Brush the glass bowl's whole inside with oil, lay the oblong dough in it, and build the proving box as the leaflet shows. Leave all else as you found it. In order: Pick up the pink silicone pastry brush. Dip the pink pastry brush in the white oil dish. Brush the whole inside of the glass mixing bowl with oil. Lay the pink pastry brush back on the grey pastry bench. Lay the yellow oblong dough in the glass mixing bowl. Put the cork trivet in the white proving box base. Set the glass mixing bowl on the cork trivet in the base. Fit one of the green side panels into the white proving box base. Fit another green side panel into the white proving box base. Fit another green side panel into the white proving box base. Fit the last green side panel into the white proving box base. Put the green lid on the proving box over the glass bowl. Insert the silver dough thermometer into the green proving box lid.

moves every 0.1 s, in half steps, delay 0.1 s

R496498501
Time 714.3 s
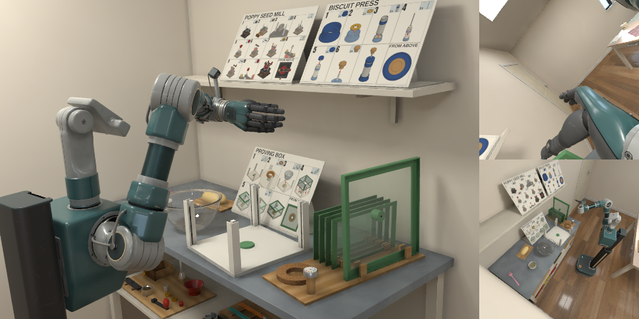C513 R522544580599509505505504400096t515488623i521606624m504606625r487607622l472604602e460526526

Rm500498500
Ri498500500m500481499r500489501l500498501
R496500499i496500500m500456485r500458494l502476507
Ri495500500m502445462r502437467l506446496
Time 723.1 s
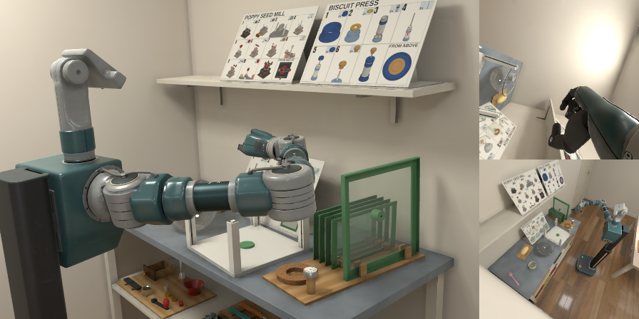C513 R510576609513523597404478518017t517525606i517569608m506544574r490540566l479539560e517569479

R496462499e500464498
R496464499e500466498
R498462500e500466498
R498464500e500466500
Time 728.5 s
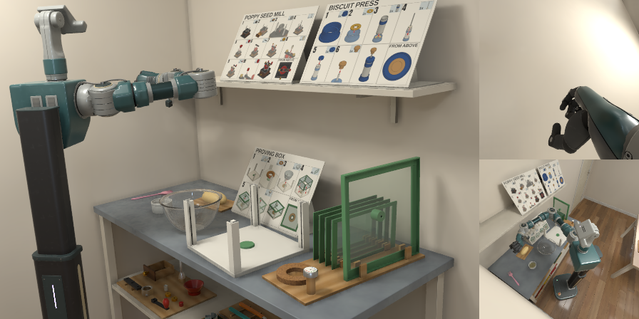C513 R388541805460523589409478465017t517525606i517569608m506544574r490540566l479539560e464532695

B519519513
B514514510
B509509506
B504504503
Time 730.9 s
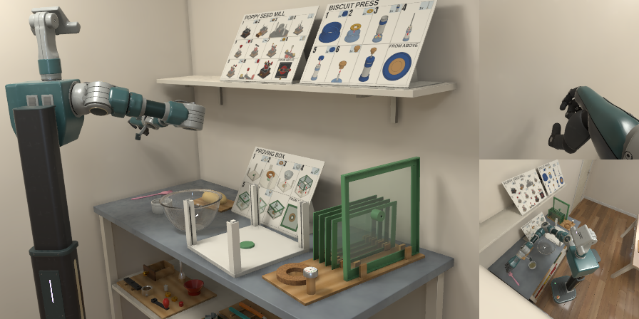C513 R379595825495563578420451535017t517525606i517569608m506544574r490540566l479539560e449563714

R502574516469522507500
R503576518468520505500
R500578516466518505500
R502576516466518505500
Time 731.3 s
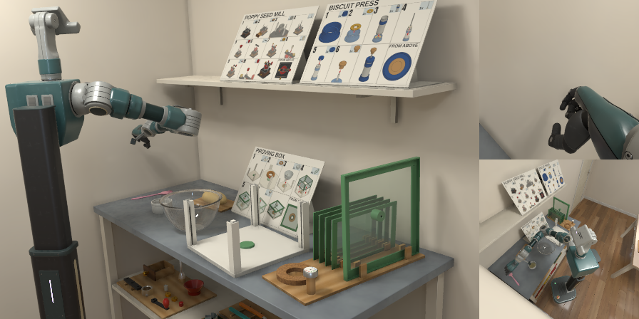C513 R380612828502579561429458557017t517525606i517569608m506544574r490540566l479539560e445569719

R502576516466518505500
R502578516466518505500
R503576518467516507500
R503578518465516507500
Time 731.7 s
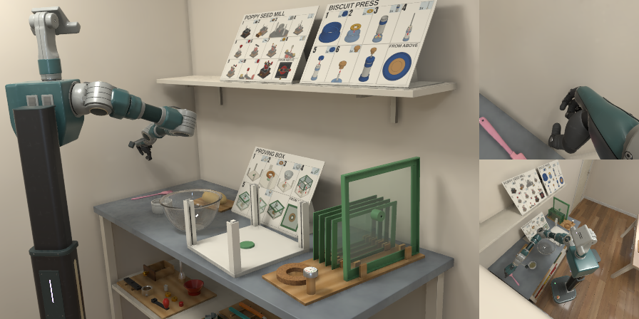C513 R381629831505592540440471574017t517525606i517569608m506544574r490540566l479539560e440571728

R505578519464514505500
R505580518464514505500
R505578518466514505500
R504576516468514505500
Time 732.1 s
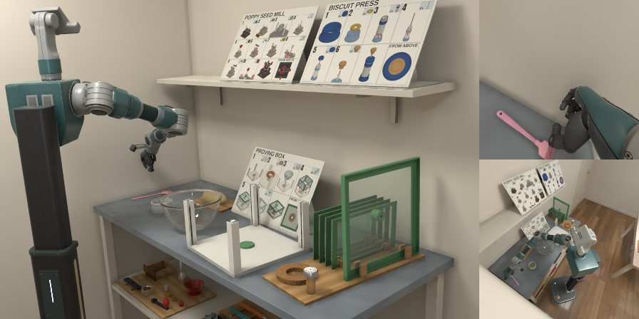C513 R383646834502599515449488585017t517525606i517569608m506544574r490540566l479539560e432571738

R501572510476512504500
R499568504486508502500
R498554500
R500538498
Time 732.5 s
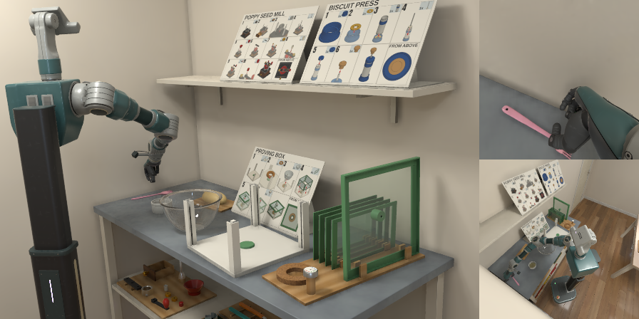C513 R384661836500600500455501589017t517525606i517569608m506544574r490540566l479539560e421576745

R497518496
hold
hold
R498498498500500500500
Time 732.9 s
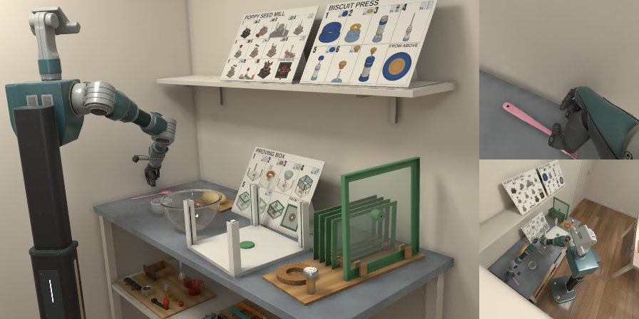C513 R384665836500600500455500589017t517525606i517569608m506544574r490540566l479539560e417580745

hold
hold
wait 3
R499498494
hold
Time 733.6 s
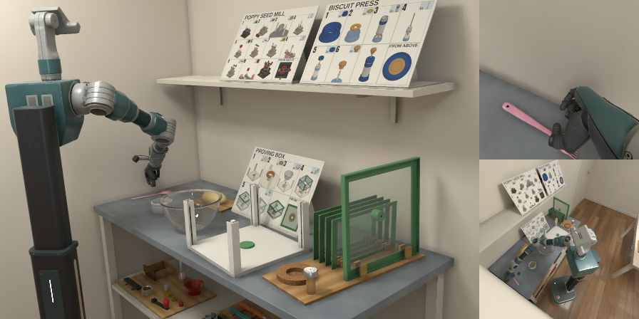C513 R384665836500600500455500589017t517525606i517569608m506544574r490540566l479539560e417580745

hold
hold
R498500484
R498506472500502500500
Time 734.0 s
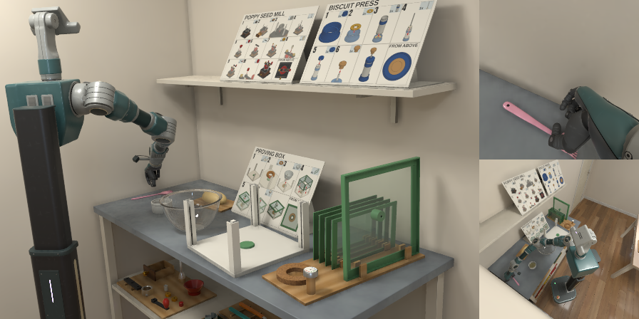C513 R384665836500600500455500589017t517525606i517569608m506544574r490540566l479539560e418580745

R501522469
R500536476
R498538486
R495530495
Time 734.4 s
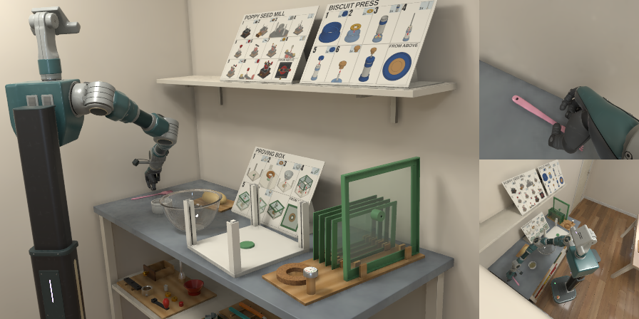C513 R385669831500600500456500590017t517525606i517569608m506544574r490540566l479539560e420581742

R498522498
R497520496
R497516496
R498512498
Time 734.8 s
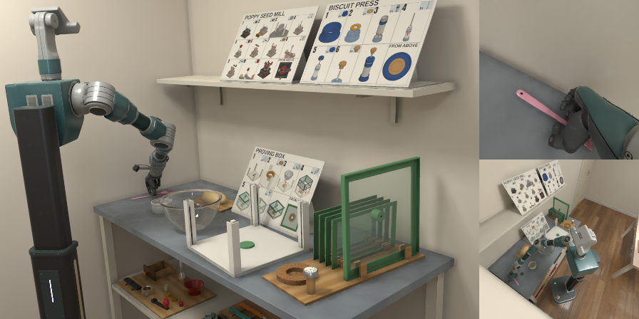C513 R384675830500600500456500590017t517525606i517569608m506544574r490540566l479539560e416585742

R498508498
R497502496
hold
hold
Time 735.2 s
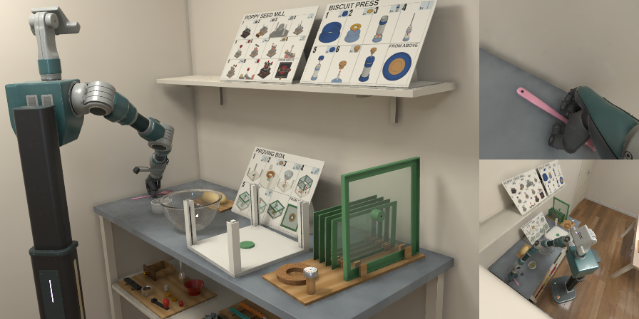C513 R384677831500600500456500590017t517525606i517569607m506544574r490540566l479539560e415586742

R497502496
R497504496
hold
Ri499501501
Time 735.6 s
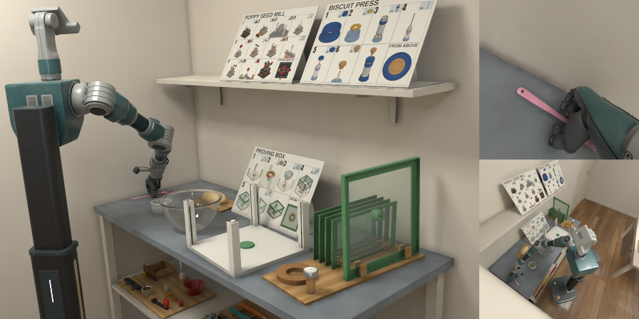C513 R385677831500600500456500590017t517525606i517569607m506544574r490540566l479539560e414586742

R497504496
hold
Rt500503500i500498501
Rt500505500i500496501
hold
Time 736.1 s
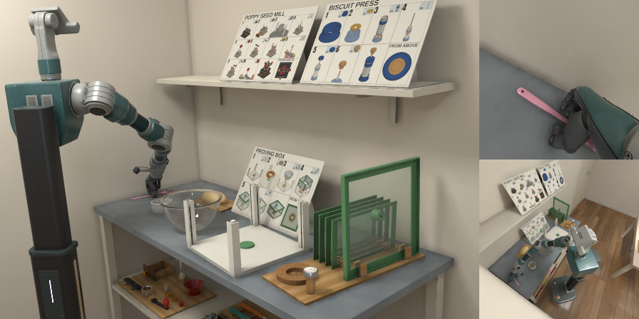C513 R384677831500600500456500590015t517526606i517568607m506544574r490540566l479539560e414586742

Ri500495500
Ri500495500
Rt500502500
Ri500496501
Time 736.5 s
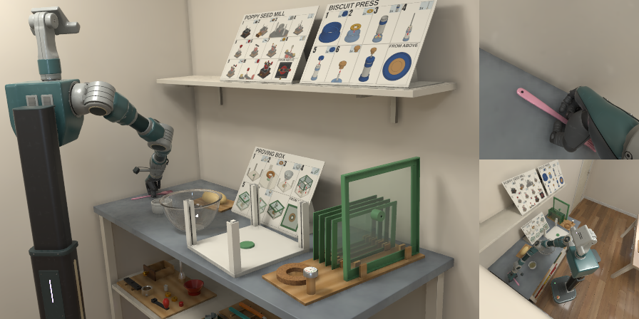C513 R384677831500600500456500590008t517530606i518563607m506544574r490540566l479539560e414586742

Rt500503501i500496501
Rt501503501i501496501
Rt501504500i501495500
Ri500495500
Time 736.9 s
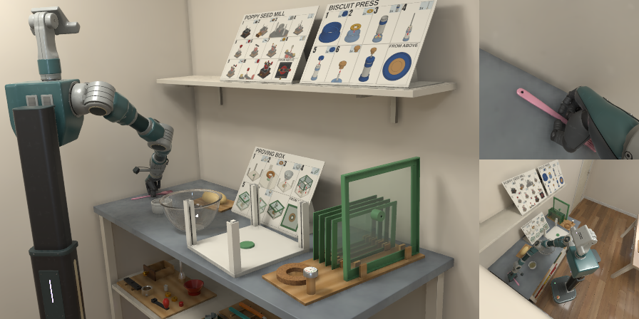C513 R384677831500600500456500590004t517533607i519559608m506544574r490540566l479539560e414586742

Rt500503500i500495500
Rt500499500i500499500
Rt500502498i500498498m500500498r500500498l500500498
Rm500500497r500500497l501500497
Rt501504499i501496499m500500497
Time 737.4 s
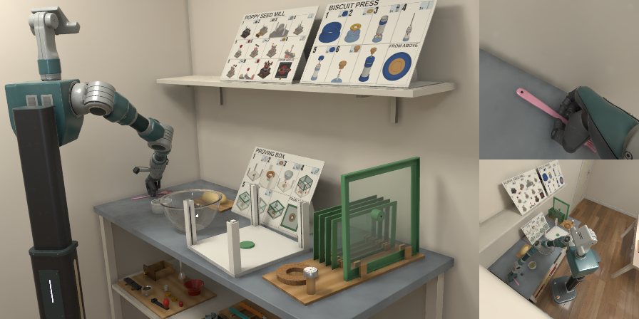C513 R384677831500600500456500590001t517534606i519557607m506544574r490540566l479539559e414586742

Rm500500497r500500497l501501497
Rt500503499m500500497r500500497
Rm500500497l500500498
R499502494m500500497r500500497l500500498
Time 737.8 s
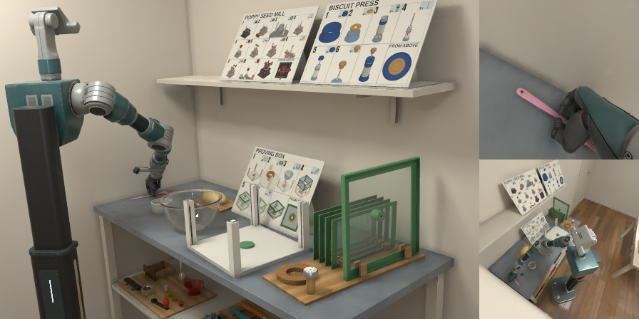C513 R384677831500600500456500590000t518535606i519556607m506544570r491540562l479540555e414586742

R499494494
R499484494m500500497r499501498l500501498
R497470496
R495456497
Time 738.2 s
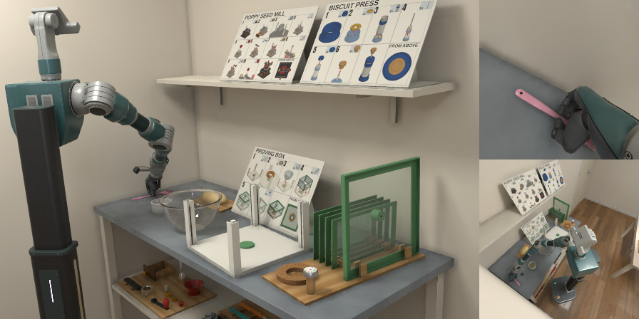C513 R385676830500600500456500590000t517535606i519556608m506544566r490540559l479540553e415586742

R497440496t501504499m500501499r500501499e535464501
R499428494500502500500
R503424481500508500500
R506434461500514500500
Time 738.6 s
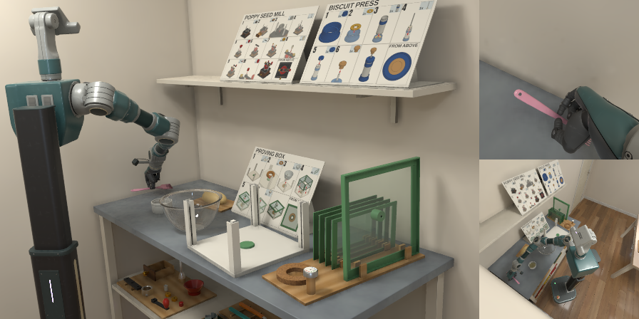C513 R385665830500600500457500590000t517535607i519555608m506545564r490541558l479541552e423579742

R514458435498524500500
R520480418498534500500
R523492410498538500500
R523492410500540500500
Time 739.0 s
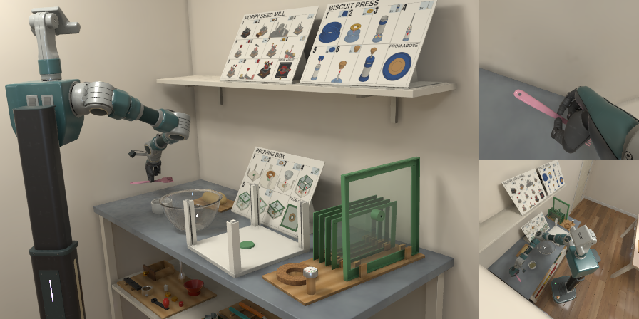C513 R388656819500600500472500596000t518535607i519555607m506545564r490542558l479541552e435575731

R523492410500540500500
R523494410500538500500
R523494410500538500500
R523494410500540500500e526494442
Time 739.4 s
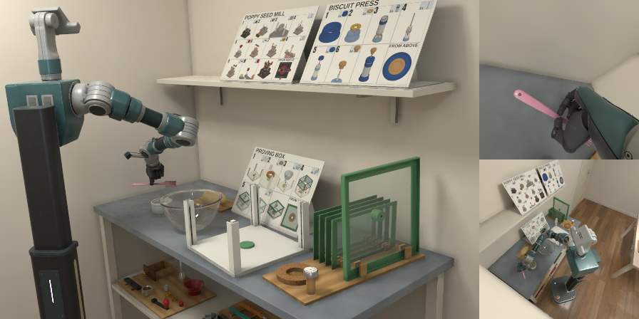C513 R393654800500600500499500600000t518535607i519555607m506545564r490542558l479541552e443578716

R523494410498538500500e524488446
R521496414498536500500e521488450
R518508429498530500500e512494462
R512518448500522500500
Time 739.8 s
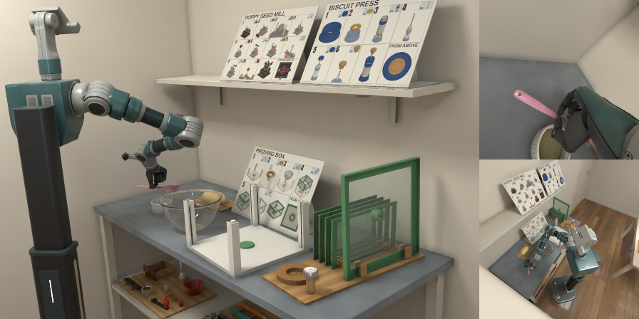C513 R398653782500600500526500596000t518535607i519555607m506545564r490542558l479541552e448576704

R506528471498512500500
R500530490
R498520498
R498506498500500498500
